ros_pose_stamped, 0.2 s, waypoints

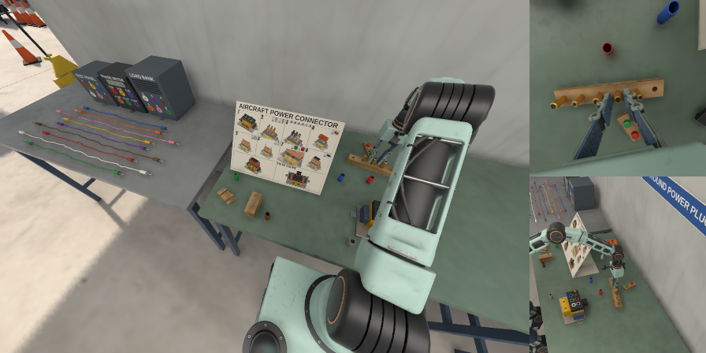R 658 -134 60, -1 0 -100, 0 100 0, 26. Base. Camera -11 159 657, 55 20 -81, 33 -94 0
pose: {position: {x: 0.6577, y: -0.1340, z: 0.0601}, orientation: {x: 0.002, y: -1.000, z: -0.002, w: 0.003}}
gripper: {position: 0.0257}
base: {forward: 0.0000, left: 0.0000, turn_left: 0.000}

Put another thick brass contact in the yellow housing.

pose: {position: {x: 0.6574, y: -0.1338, z: 0.0604}, orientation: {x: 0.002, y: -1.000, z: -0.002, w: 0.002}}
